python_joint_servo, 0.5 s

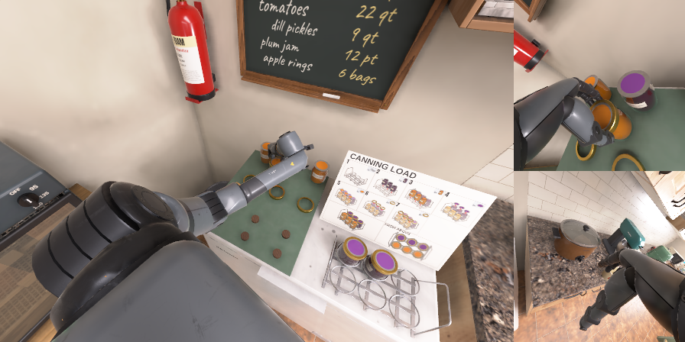R joints 75 134 -76 115 -90 57 -140, 430 -499 443, 2 -1 -100, 82 -57 2, 96, tips 17 -13 122, 29 106 123, 6 107 125, -18 107 121. L joints 23 22 -15 74 -8 -81 74, 633 371 117, -1 0 -100, -54 -84 0, 65, tips 17 -6 124, 27 -87 125, 6 -88 125, -14 -43 56. Torso joints 838. Base. Camera 111 51 740, 50 43 -75, 65 -76 0
right.servo_j([1.310, 2.343, -1.328, 2.006, -1.576, 0.995, -2.436])
right.gripper.move(0.096)
right.move_thumb(0.017, -0.013, 0.122)
right.move_index(0.029, 0.106, 0.123)
right.move_middle(0.006, 0.107, 0.125)
right.move_ring(-0.018, 0.107, 0.121)
left.servo_j([0.404, 0.385, -0.265, 1.294, -0.146, -1.406, 1.295])
left.gripper.move(0.065)
left.move_thumb(0.017, -0.006, 0.124)
left.move_index(0.027, -0.087, 0.125)
left.move_middle(0.006, -0.088, 0.125)
left.move_ring(-0.014, -0.043, 0.056)
torso.move(0.838)
base.move(0.000, 0.000, 0.000)

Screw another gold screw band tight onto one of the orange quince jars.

right.servo_j([1.310, 2.347, -1.330, 2.007, -1.574, 0.993, -2.438])
left.servo_j([0.750, 0.217, -0.149, 0.741, -0.266, -1.710, 1.953])
left.gripper.move(0.050)
left.move_thumb(0.021, -0.041, 0.118)
left.move_index(0.026, -0.070, 0.124)
left.move_middle(0.005, -0.071, 0.122)
